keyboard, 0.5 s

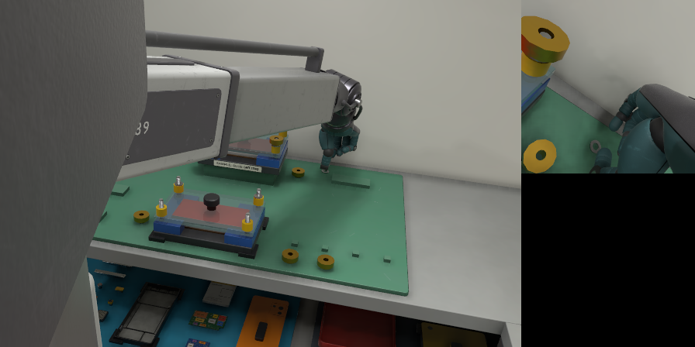R 173 509 1007, 0 100 0, 30 0 95, 9, tips 17 28 104, 18 67 105, 6 36 86, -8 32 78, -18 32 70. Base. Camera 536, 3 47 88, 100 -5 0

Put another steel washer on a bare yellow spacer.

> f20 s1 x1
